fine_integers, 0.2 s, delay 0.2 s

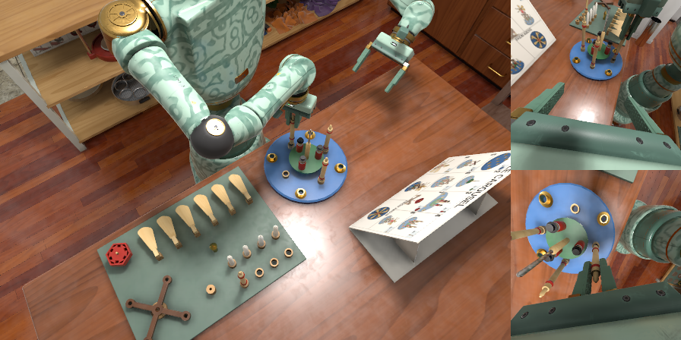R 356 -4 909, 0 0 -100, -97 -25 0, 16. L 454 255 945, -6 -77 -63, -100 9 0, 110. Base. Camera 716 -517 1765, -35 33 -88, 75 66 -5
35626,-427,90890,24855,-19173,1,1561,45444,25511,94452,16075,-17549,7683,11000,0,0,0

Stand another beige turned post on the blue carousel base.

35602,-445,90069,24856,-19170,0,0,45444,25510,94457,16076,-17550,7684,11000,1,-1,0
